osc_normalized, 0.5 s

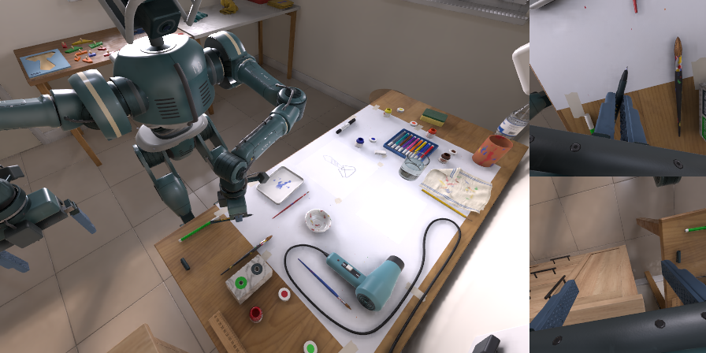R 356 -429 227, 0 0 -100, 0 100 0, 110. L 445 -66 56, 0 0 -100, 87 -49 0, 9. Base. Camera 788 -262 674, -50 44 -75, 66 75 0

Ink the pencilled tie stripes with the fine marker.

[0.000, 0.000, 0.000, 0.000, 0.000, 0.000, -1.00, 0.014, 0.400, 0.255, -0.006, -0.009, 0.451, 0.99, 0.000, 0.000, 0.000]
